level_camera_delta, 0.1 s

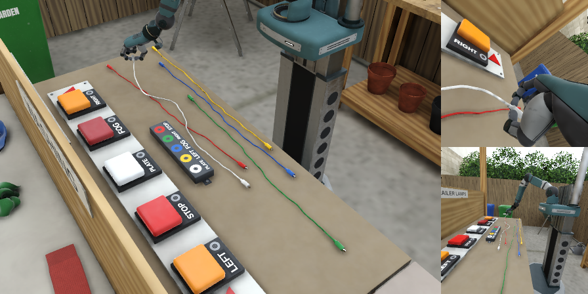R -359 910 1547, -17 98 14, -98 -18 2, 0, tips 18 36 105, 23 57 107, 6 45 62. Base. Camera 1005, 0 67 74, 100 0 0

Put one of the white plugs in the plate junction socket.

R520480447488502507500t501514492i499485489m500500500 B500500500
